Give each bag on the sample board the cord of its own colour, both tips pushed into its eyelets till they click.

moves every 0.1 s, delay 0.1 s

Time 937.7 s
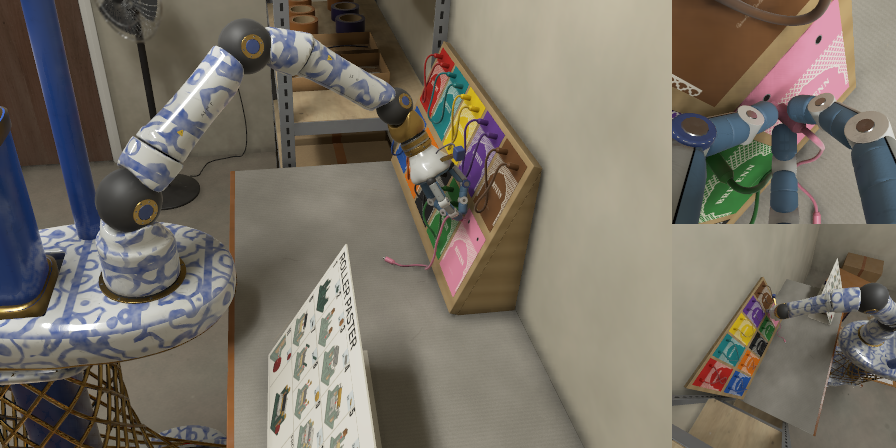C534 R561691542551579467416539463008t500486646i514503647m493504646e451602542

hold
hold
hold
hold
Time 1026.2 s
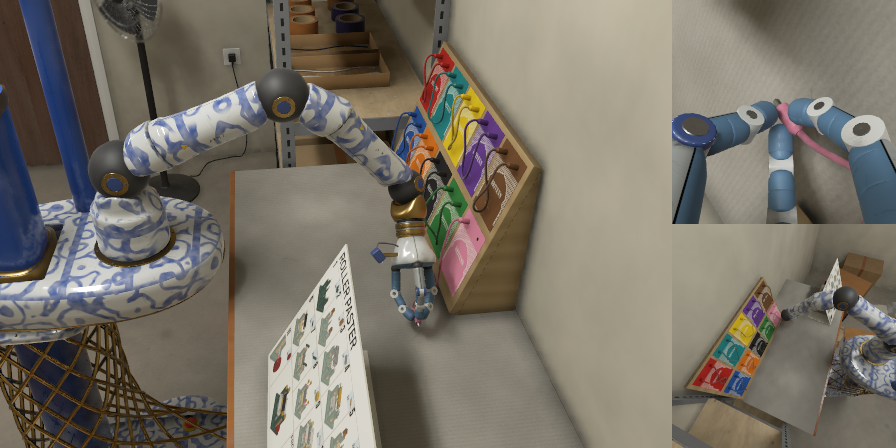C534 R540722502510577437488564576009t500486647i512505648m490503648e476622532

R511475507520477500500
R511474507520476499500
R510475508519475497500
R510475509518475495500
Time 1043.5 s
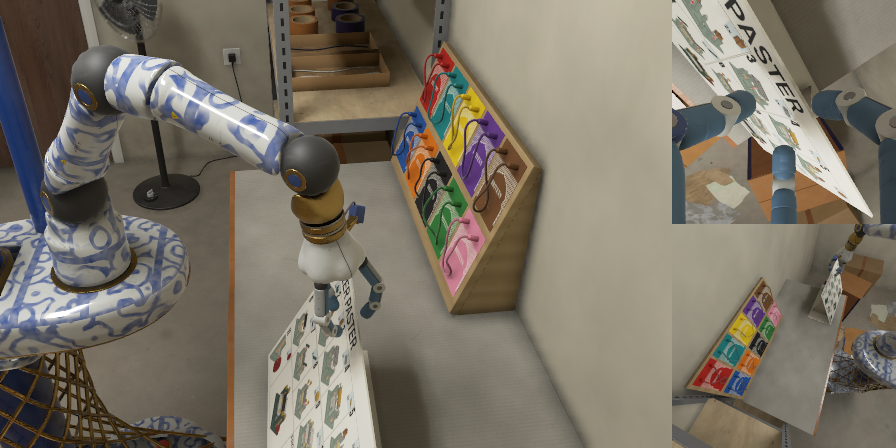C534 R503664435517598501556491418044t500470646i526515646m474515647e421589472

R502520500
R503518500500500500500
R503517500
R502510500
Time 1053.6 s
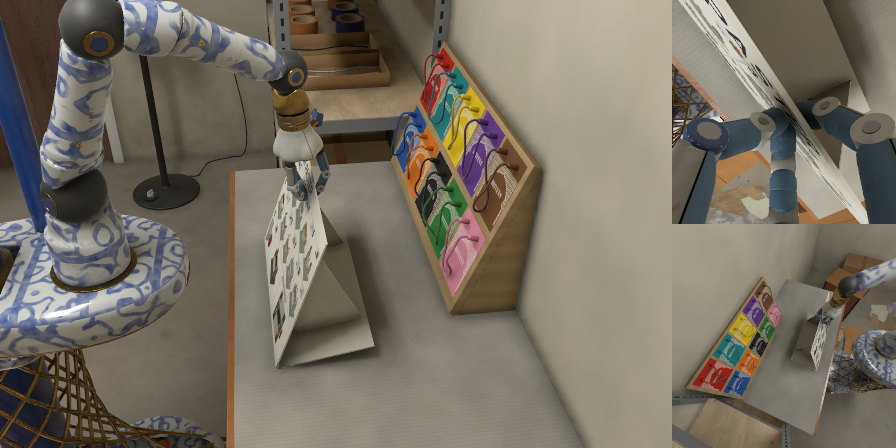C534 R484671531509600501560495420001t500495645i512507645m494503645e413577494

hold
hold
hold
R500499500500500500500
Rt500515490m521489484
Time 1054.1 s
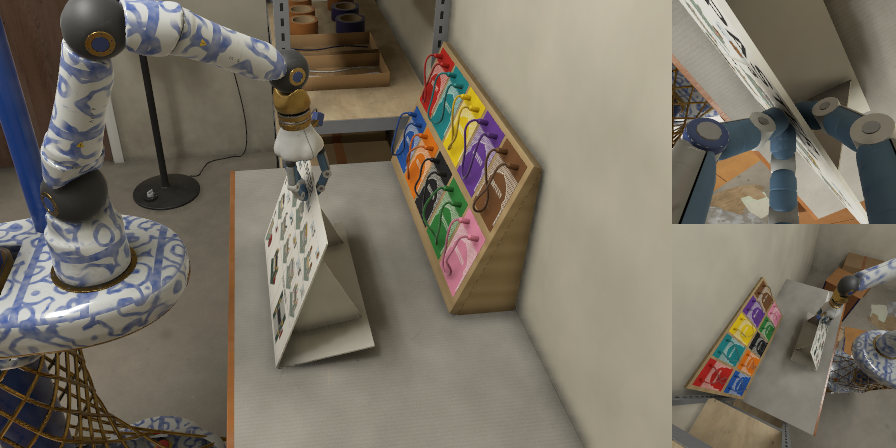C534 R484671531509600501560495420001t500495645i512507645m494503645e413577494

Rm521490484
Rt500514490m520490484
R500500500m520491484
R499503499t500507493i484491489m513495489
R498506499t500491499i497499497m497505498
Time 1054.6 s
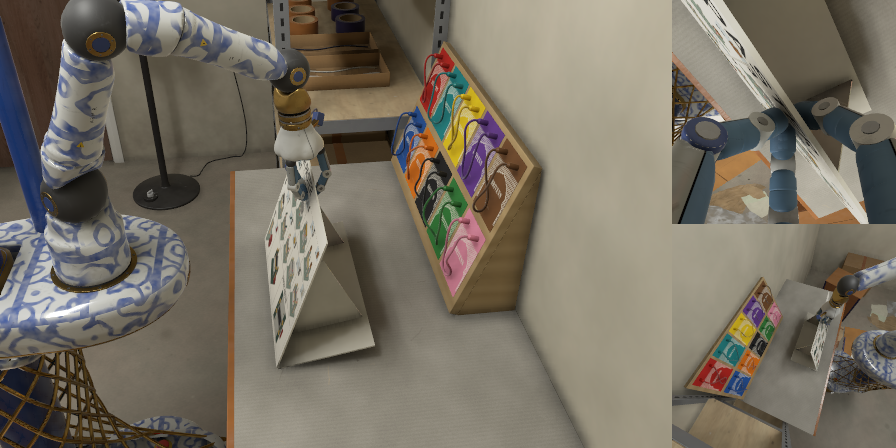C534 R484671531508600501560496420001t500494644i512506645m494503645e413578494

R497506499t500477502i510506501m482513503
Rt500475503i513508502m479516505
Rt500484502i514509502m481512504
Ri510506501m492505501
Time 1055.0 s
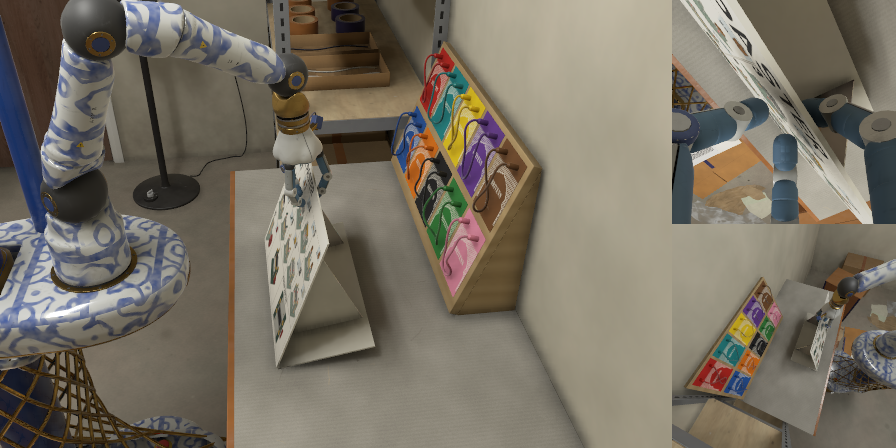C534 R484673530509600501560496420030t500475645i519511646m481512646e413577494

Rt500500501m499500500
hold
Ri499500500m502498500
R500500500t500501500i498499500
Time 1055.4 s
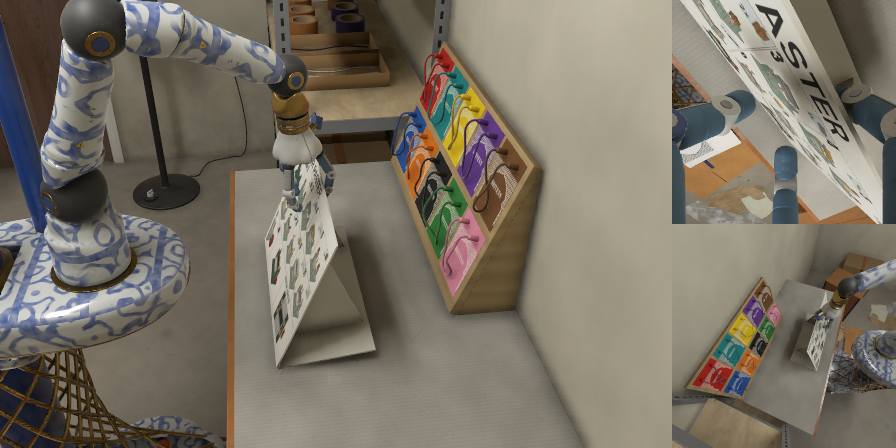C534 R484673530509600501560495420047t500470647i530517647m474516647e413577494

Rt500501500i497498500
Rt500501500i496498500m500499500
Rt500501500i495498499
Rt500501500i495498499m501499500
Ri495497499
hold
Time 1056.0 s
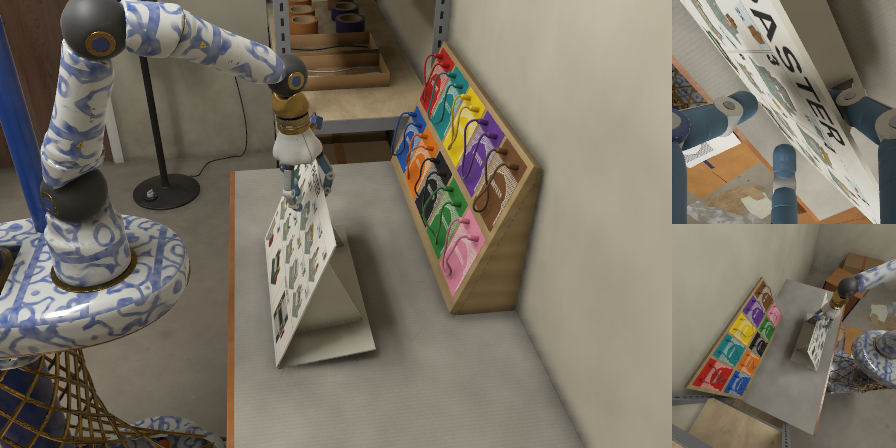C534 R484673530509600501560495420042t500472647i526515647m475515647e413577494

hold
hold
Ri498499499
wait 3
R500499500i500499500
R500497500
R499492500
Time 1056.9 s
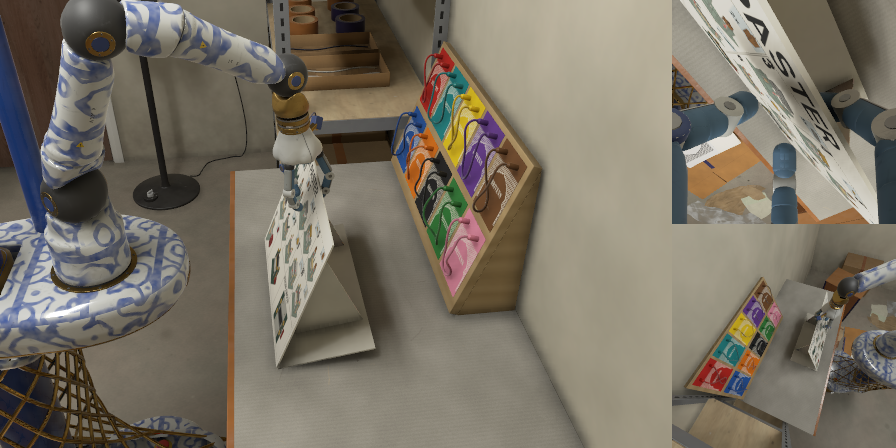C534 R484673530509600501560495420039t500472647i523513646m476514647e413577494

R498488499
R498484499i499500500
R498479500i500501500
R498475500
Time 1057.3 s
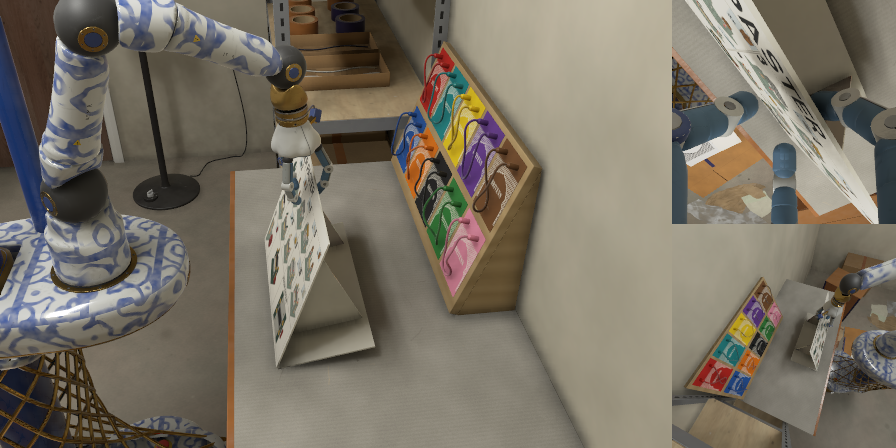C534 R483668530509600501560495420040t500472647i524513646m476514647e410576495

R498474500
R499482500
hold
hold
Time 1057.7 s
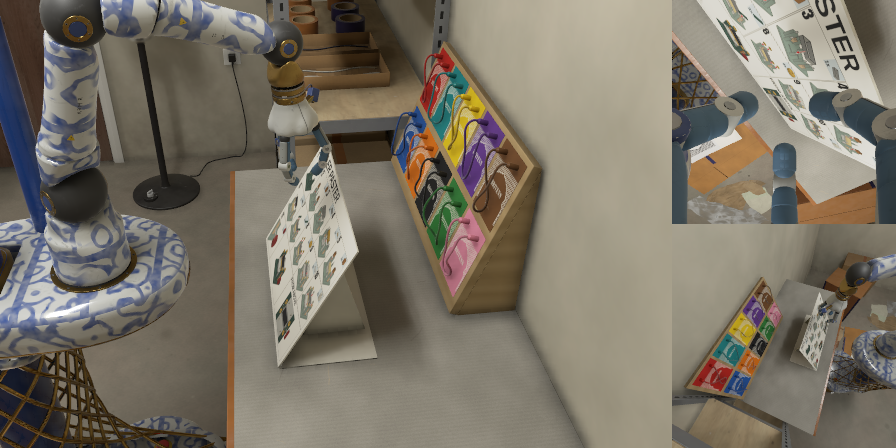C534 R482658530509600501560495420040t500472647i524514647m476514647e405574498

R500500500
hold
hold
hold
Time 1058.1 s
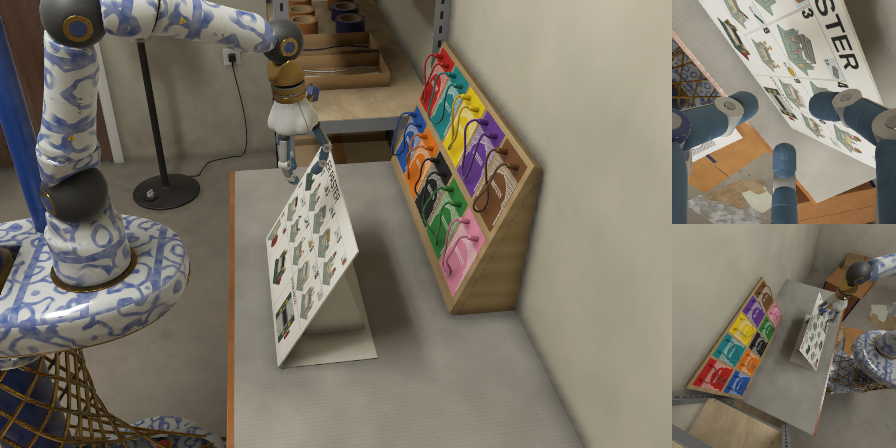C534 R482658530509600501560495420040t500472647i524514647m476514647e405574498

hold
hold
hold
hold
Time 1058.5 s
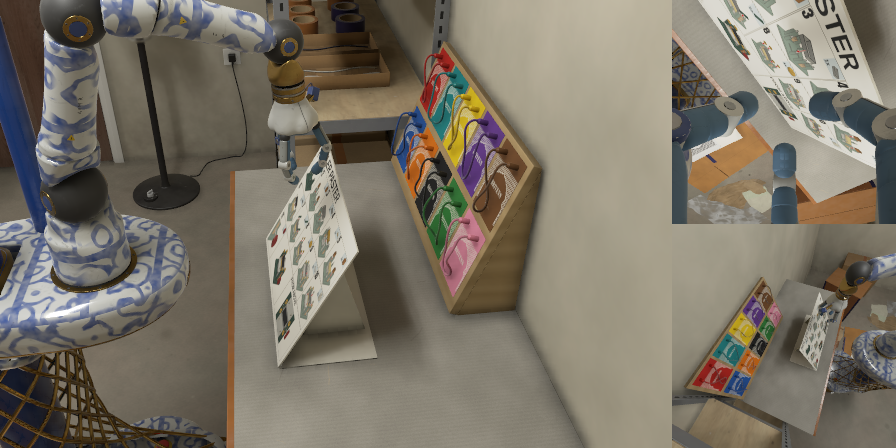C534 R482658530509600501560495420040t500472647i524514647m476514647e405574498

hold
hold
hold
hold
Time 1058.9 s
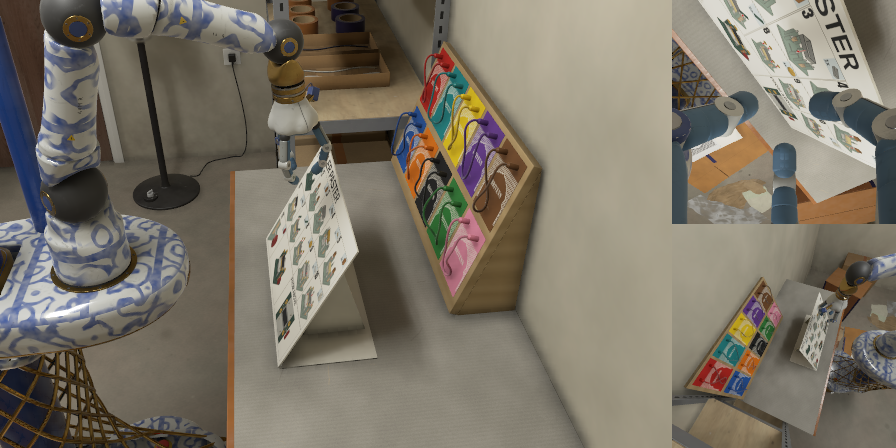C534 R482658530509600501560495420040t500472647i524514647m476514647e405574498

done
